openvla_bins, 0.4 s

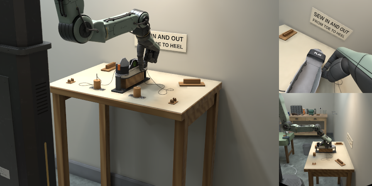R 17 -120 1846, -17 93 32, 61 -15 78, 0, tips 19 47 149, 22 64 150, 8 53 81, -14 50 72. Base. Camera 1380, 1 -95 -33

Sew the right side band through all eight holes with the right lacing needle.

126 128 130 136 124 139 0 128 128 128 128 128 128 128 128 128 128 128 128 128 128 128
